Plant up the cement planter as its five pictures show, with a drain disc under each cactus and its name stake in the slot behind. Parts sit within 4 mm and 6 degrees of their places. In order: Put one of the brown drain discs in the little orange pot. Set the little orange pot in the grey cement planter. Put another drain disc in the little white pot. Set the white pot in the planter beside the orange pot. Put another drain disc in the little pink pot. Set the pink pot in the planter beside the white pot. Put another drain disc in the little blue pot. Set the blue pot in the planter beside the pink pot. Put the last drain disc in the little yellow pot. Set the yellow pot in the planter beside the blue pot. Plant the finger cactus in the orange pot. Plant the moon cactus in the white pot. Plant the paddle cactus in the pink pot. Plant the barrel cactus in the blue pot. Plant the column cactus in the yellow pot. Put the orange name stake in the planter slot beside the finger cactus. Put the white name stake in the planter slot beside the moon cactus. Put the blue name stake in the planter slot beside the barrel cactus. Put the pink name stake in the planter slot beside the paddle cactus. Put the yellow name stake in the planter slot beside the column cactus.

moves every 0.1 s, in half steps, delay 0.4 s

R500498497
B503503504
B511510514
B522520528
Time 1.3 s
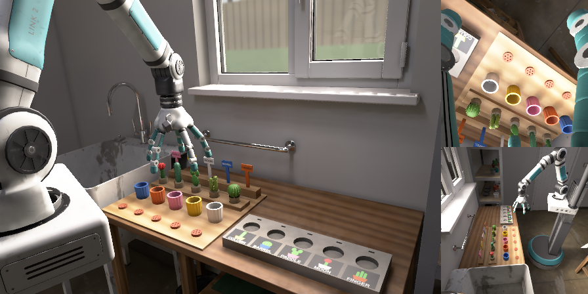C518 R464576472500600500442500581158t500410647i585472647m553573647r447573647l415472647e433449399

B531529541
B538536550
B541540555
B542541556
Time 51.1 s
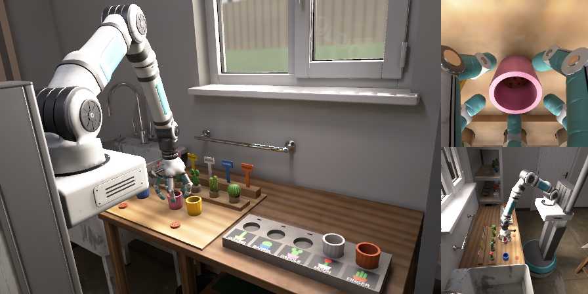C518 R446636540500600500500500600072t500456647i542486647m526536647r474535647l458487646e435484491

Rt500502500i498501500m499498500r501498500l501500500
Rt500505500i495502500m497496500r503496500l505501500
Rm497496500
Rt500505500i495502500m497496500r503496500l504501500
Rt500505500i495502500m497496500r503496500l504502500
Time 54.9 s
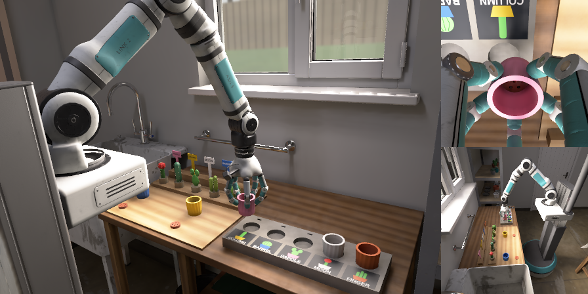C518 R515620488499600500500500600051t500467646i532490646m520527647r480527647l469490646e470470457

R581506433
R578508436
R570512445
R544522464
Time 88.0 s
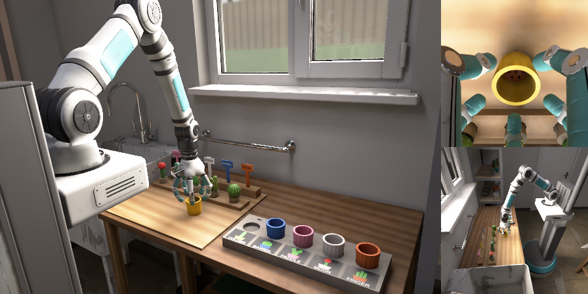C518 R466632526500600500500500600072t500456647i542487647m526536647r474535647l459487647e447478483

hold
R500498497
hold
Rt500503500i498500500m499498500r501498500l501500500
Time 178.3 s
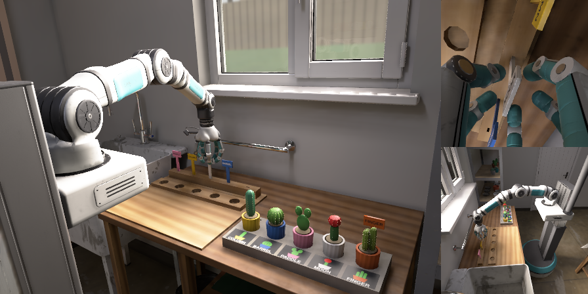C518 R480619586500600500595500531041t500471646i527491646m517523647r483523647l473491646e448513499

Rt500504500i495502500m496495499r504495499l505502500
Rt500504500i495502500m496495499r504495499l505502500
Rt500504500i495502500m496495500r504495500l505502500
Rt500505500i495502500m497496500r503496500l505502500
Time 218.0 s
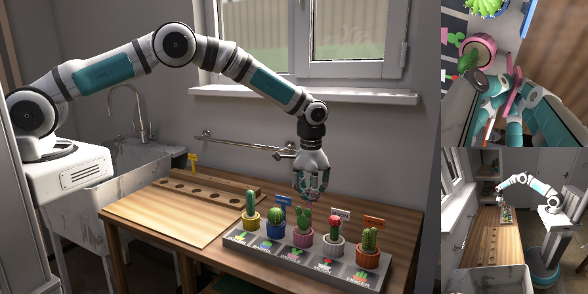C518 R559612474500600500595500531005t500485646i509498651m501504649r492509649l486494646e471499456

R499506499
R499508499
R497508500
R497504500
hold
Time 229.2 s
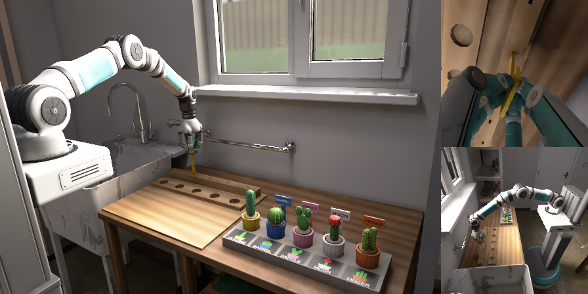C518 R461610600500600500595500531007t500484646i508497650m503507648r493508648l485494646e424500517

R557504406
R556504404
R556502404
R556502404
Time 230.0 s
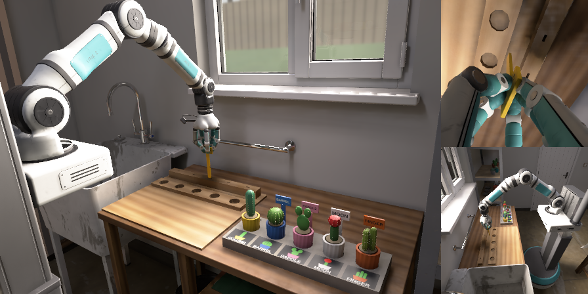C518 R482602566500600500595500532007t500484646i508498650m503507648r493508647l485494646e433479499

R554502406
R556504404
R557504406
R556504407499502499500
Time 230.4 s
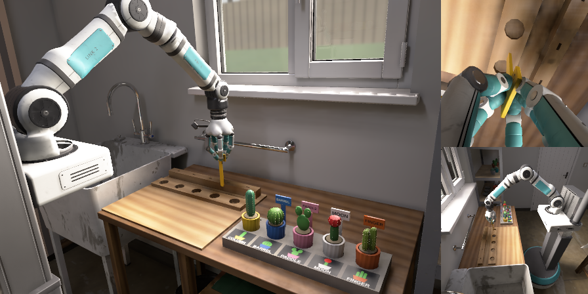C518 R495603546500600500595500532007t500484646i508498650m503507648r493508647l485494646e439475489

R554502406
R554502406
R553504410
R546510420
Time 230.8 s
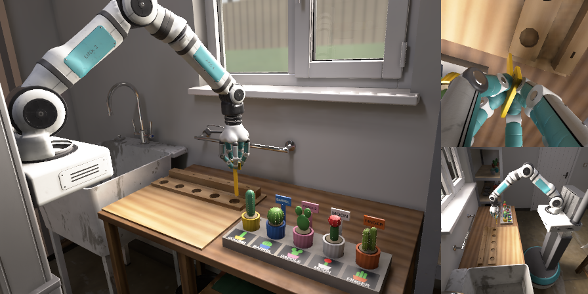C518 R508604525500600500595500532007t500484646i508498650m503507648r493508648l485494646e446474480

R529522448
R512530478t500509495i477506485l511508493
R501520496
hold
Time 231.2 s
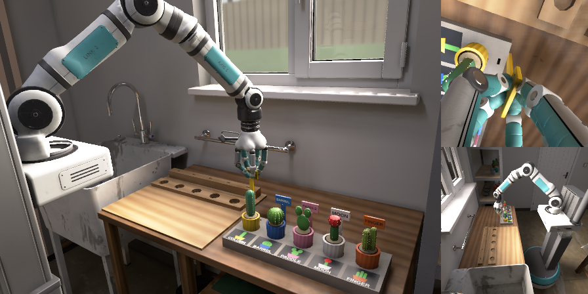C518 R521605505500600500595500531007t500484646i508498650m503507648r493508648l485494646e452475471

hold
hold
hold
hold
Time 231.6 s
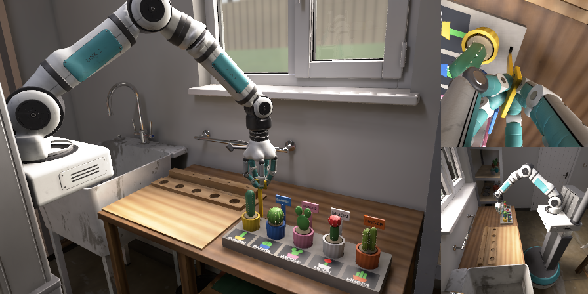C518 R525611498500600500595500531007t500484646i508498650m503507648r493508648l485494646e456478469

R497500500
R496500502
R496498502
hold
hold
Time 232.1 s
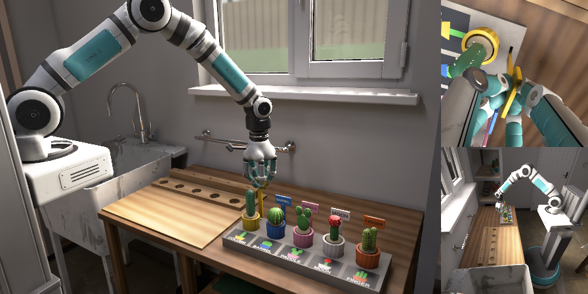C518 R525610498500600500595500531007t500484646i508498650m503507648r493508648l485494646e456478469

hold
R494502503
R490506505
R492504503
hold
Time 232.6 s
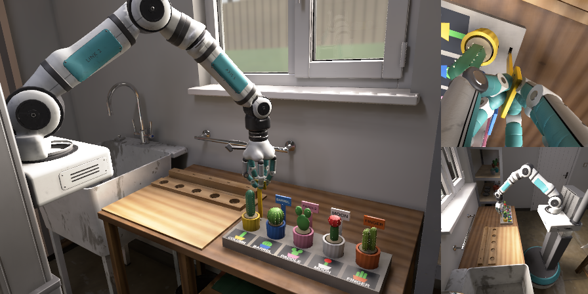C518 R524611498500600500595500531007t500484646i508498650m503507648r493508648l485494646e456478469

hold
R499502499
R500508500i476506485l511508494
R500510500
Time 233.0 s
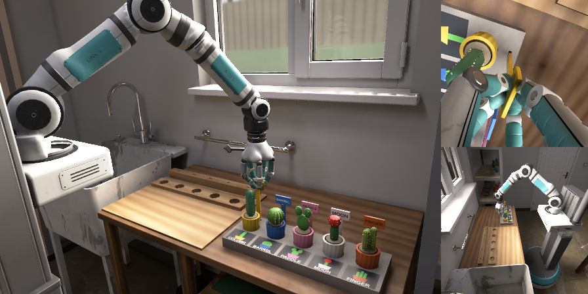C518 R523612499500600500595500531007t500484646i508498650m503507648r493508648l485494646e456478469

R497508500
hold
hold
R499498499
hold
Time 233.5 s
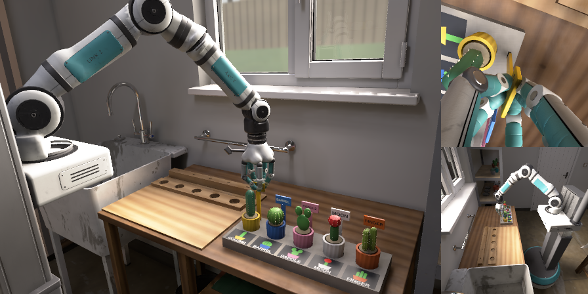C518 R524613499500600500595500531007t500484646i508498650m503507648r493508648l485494646e457479470

R499500499
R500506494504498501500
R501514490506494503500
R501516490506494503500
R501516493506496503500
R500512494504498501500t500508496i475506484
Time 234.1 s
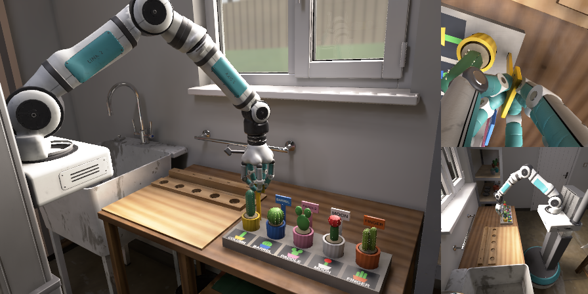C518 R523614499500600500595500531007t500484646i508498650m503507648r493508648l485494646e457480470

R499510499
R499504499
R499500499
hold
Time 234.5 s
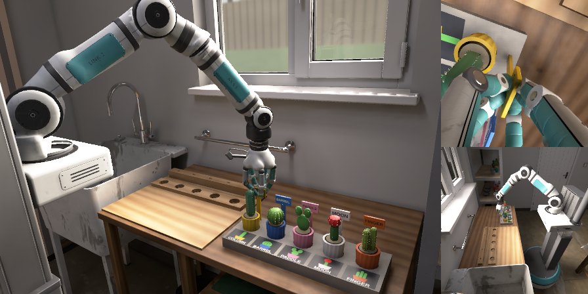C518 R524618498498600504594501534007t500484646i508498650m503507648r493508648l485494646e459482468

hold
Rt500504498i487503493m495491495r506493495l506504497
Rt500501500i499500500m500499500r500499500l501500500
Rt500499500i501500498m500501499r500501500l499500500
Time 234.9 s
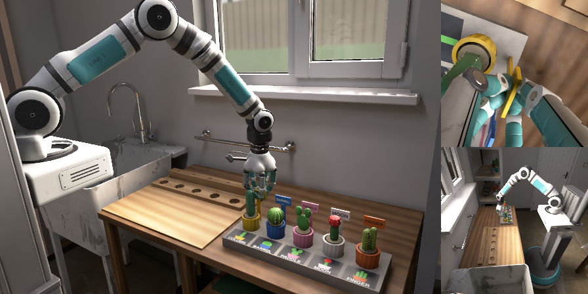C518 R524619498498600505594501535007t500484646i508498650m503507649r493508648l485494646e460483468

Ri501499498m500500499r499500500
Rt500499499m500500498r499500499l499501499
Ri501499498r499500499l498501499
Rt500495500i504498498m502503499r497503499l494500500
Rt500490500i510496497m506507498r494508499l490498500
Rt500487500i516494497m509511499r494510499l486497501
Rt500493500i512496499m508509499l492498500
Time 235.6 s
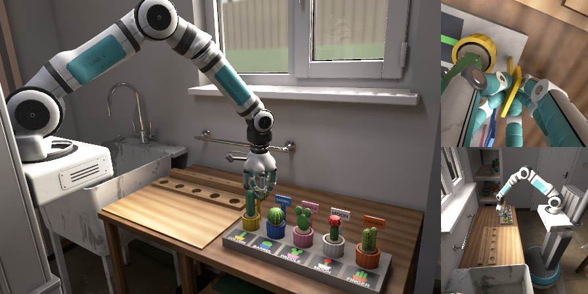C518 R524619498498600505594500535012t500482646i511497649m505510649r492510648l484493646e460483468

Rt500499501i506498501l498500501
Rt500503500r499502500l503501500
Rt500504500
Rt500503500l503501500
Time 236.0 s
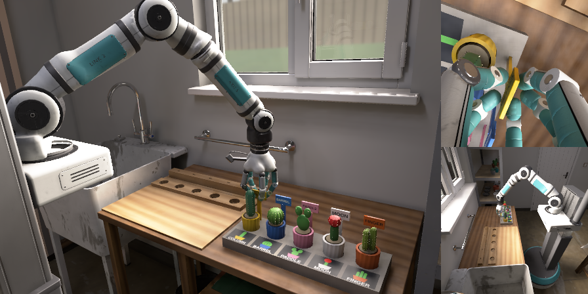C518 R524620498498600505594501535027t500473646i518494646m509515647r487516647l475492646e460483468

Rl502501500
hold
hold
Rl501500500
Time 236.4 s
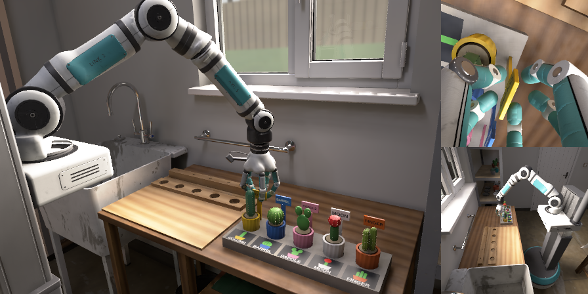C518 R524619498498600505594500535036t500473646i524492647m514521646r485520647l474491646e460483468

R497492500t500498500i502499500m502501500r499502500l498499500
R497472500t500494500i505498500m504504500r497505500l495498500
R497448497t500491500i508497500m505507500r495507500l492497500
R497428489500498500500t500489500i510497500m506509500r494509500l490497500
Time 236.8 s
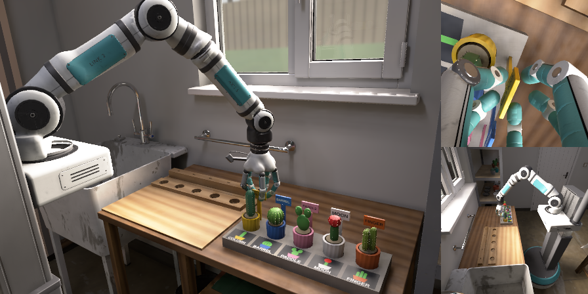C518 R524619498498600505594500535035t500475647i524492647m515521647r485520647l476492646e460483468

R498420476500492500500t500489500i511496500m507510500r493509500l489496500
R495434455500480500500t500489500i512496500m507510500r493510500l488496500
R493452437499470499500t500489500i512496500m507510500r493510500l488496500
R491462424499464499500t500489500i512496500m507510500r493510500l488496500
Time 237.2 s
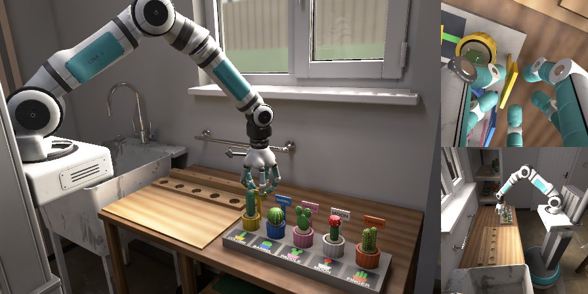C518 R524614498498600505594500535044t500470647i528491647m518524646r483524647l472491646e458479467

R491464421499462499500t500489500i512496500m507510500r493510500l488496500
R490464420499464499500t500489500i512496500m507510500r493510500l489496500
R491464418499464499500t500488500i512496500m507510500r493510500l489497500
R491466418499464499500t500488500i511497500m507510500r493510500l489497500
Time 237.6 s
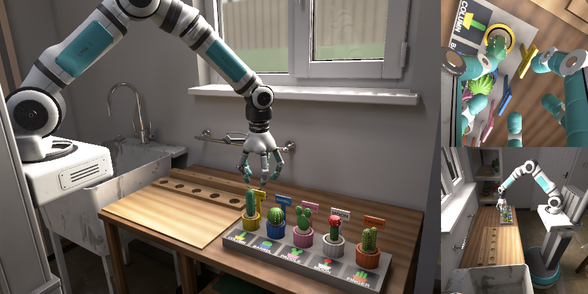C518 R523600489498600504588500547071t500456647i541486647m525535647r475535647l459486646e452470461

R490466420497464500500t500490500i510497500m507509500r493509500l490497500
R490464420497462500500
R490466420499462499500
R491466418499464499500m501501500
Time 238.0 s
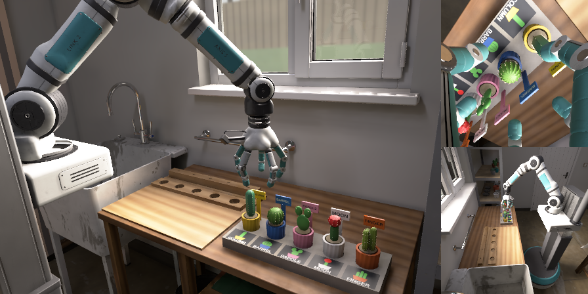C518 R522592471498600503571499570099t500442647i555482647m533546647r467546647l446482647e447463452

R493464420499464499500
R491464421499464499500
R490466420499464499500
R490466420499464499500
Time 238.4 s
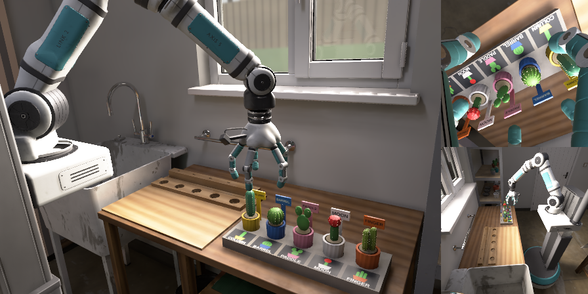C518 R520585453498600502548499588119t500433647i564479647m540555647r460555647l436479647e442458445

R491468424499466499500
R493472439499472499500
R494480459499480499500
R496490480
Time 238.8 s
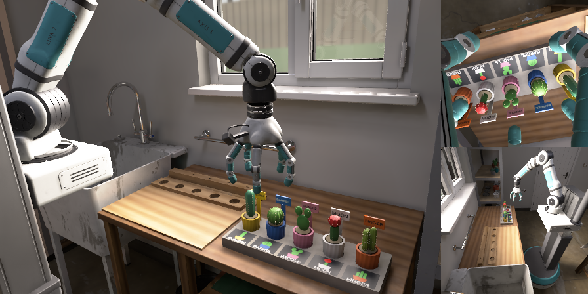C518 R519577435499600501522499598120t500432647i564479647m540555647r460555647l436479647e437455438

R497496494497498500500
hold
R499500501500500500500
hold
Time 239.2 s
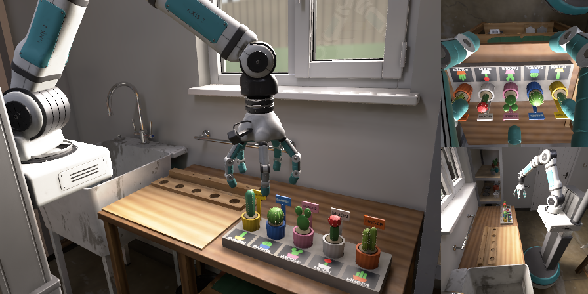C518 R518571421500600501501499600120t500432647i564479647m540555647r460555647l436479647e434453434

R499498501
hold
hold
hold
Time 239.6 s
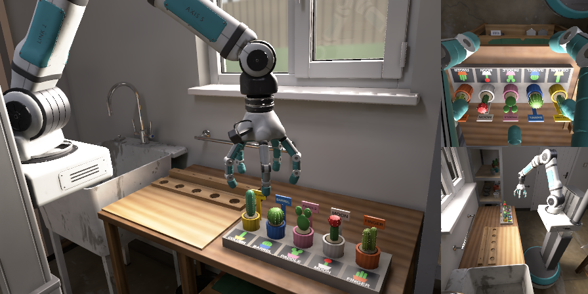C518 R518571421500600500499500600120t500432647i564479647m540555647r460555647l436479647e434453433

R499498501
hold
hold
hold
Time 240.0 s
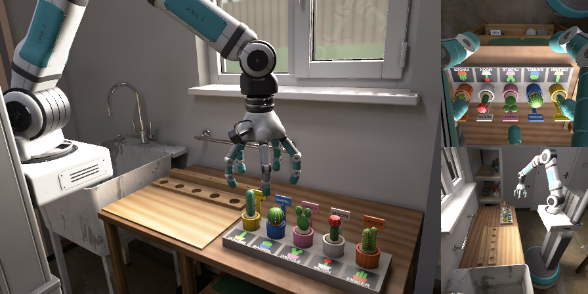C518 R518571421500600500500500600120t500432647i565479647m540555647r460555647l436479647e434453433

hold
hold
hold
hold
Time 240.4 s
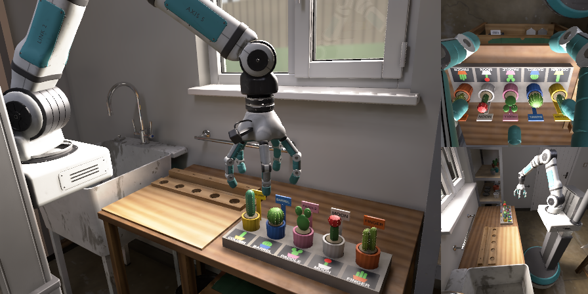C518 R518571421500600500500500600120t500432647i564479647m540555647r460555647l436479647e434453434

done
